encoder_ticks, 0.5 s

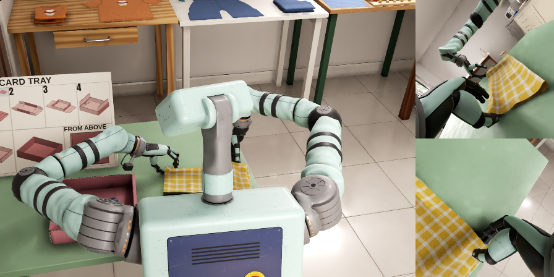R joints 104 51 -86 74 140 -105 82, 568 -153 30, -72 8 -68, 68 -7 -73, 21, tips 13 22 104, 18 56 106, 3 56 105. L joints 75 60 -58 98 129 -47 -35, 560 67 25, 6 -35 -93, -15 92 -36, 33, tips 13 -17 105, 18 -62 105, 3 -62 105. Torso joints 125. Base. Camera -636 157 972, 81 -14 -57, -16 -99 3
3234,2626,1070,2885,3640,854,2983,21,13,22,104,18,56,106,3,56,105,2896,2728,1391,3157,3517,1509,1655,33,13,-17,105,18,-62,105,3,-62,105,125,0,0,2048

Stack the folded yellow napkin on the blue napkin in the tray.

3265,2650,1089,2867,3627,843,2959,21,13,22,105,17,57,105,4,57,105,3008,2760,1345,3169,3535,1376,1767,33,13,-17,105,18,-62,105,3,-62,105,125,0,0,2048
